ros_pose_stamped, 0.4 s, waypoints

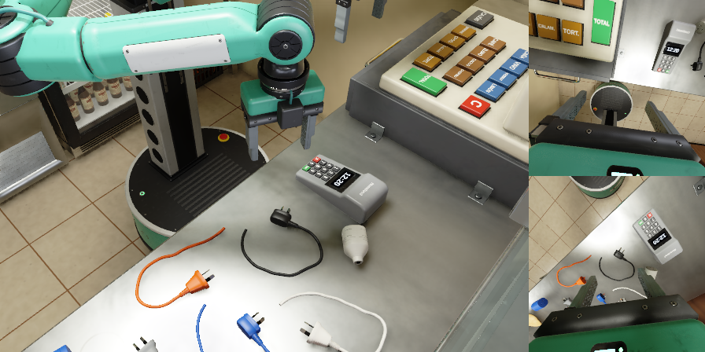R 658 -288 199, -1 0 -100, 49 87 -1, 76. L 575 28 246, 0 0 -100, 0 -100 0, 110. Camera 994 -676 712, -45 48 -75, 72 69 0
right_pose: {position: {x: 0.6580, y: -0.2880, z: 0.1990}, orientation: {x: -0.252, y: -0.968, z: 0.002, w: 0.003}}
right_gripper: {position: 0.0760}
left_pose: {position: {x: 0.5753, y: 0.0280, z: 0.2460}, orientation: {x: -1.000, y: -0.001, z: 0.001, w: 0.001}}
left_gripper: {position: 0.1100}

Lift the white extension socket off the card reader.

right_pose: {position: {x: 0.7778, y: -0.2445, z: 0.0999}, orientation: {x: -0.389, y: -0.921, z: 0.004, w: 0.002}}
right_gripper: {position: 0.0690}
left_pose: {position: {x: 0.5752, y: 0.0280, z: 0.2461}, orientation: {x: -1.000, y: -0.001, z: 0.000, w: 0.000}}
